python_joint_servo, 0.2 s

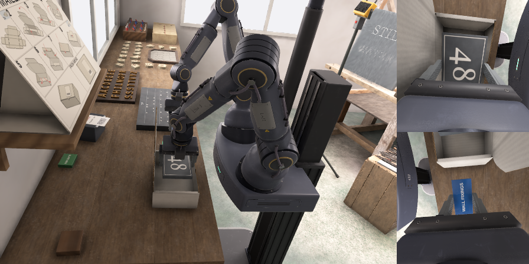R joints 16 19 22 130 -20 34 -68, 330 -145 967, 0 28 -96, 100 0 0, 44. L joints 0 28 18 128 -26 29 -50, 339 73 956, 0 -28 -96, -100 0 0, 100. Torso joints 575. Base. Camera 428 881 1584, -16 -84 -52, -99 11 12
right.servo_j([0.278, 0.339, 0.377, 2.274, -0.352, 0.587, -1.192])
right.gripper.move(0.044)
left.servo_j([-0.005, 0.492, 0.317, 2.226, -0.457, 0.508, -0.878])
left.gripper.move(0.100)
torso.move(0.575)
base.move(0.000, 0.000, 0.000)

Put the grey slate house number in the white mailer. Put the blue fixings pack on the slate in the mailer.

right.servo_j([0.278, 0.340, 0.377, 2.273, -0.352, 0.588, -1.193])
right.gripper.move(0.042)
left.servo_j([-0.020, 0.541, 0.280, 2.226, -0.494, 0.457, -0.859])
left.gripper.move(0.090)
